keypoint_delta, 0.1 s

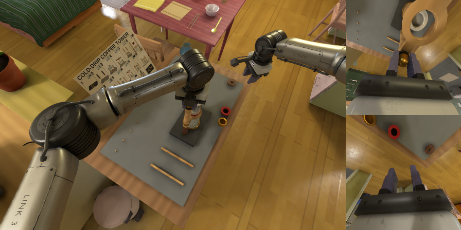R 334 581 479, 0 100 0, -26 0 96, 33. L 58 507 301, 0 100 0, 98 0 -21, 23. Base. Head -15 63. Camera 837, 0 89 45, 100 0 0

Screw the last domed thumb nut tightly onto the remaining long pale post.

R500500500499501500499501500 L501500499482500488514500511 B500500500 E501500
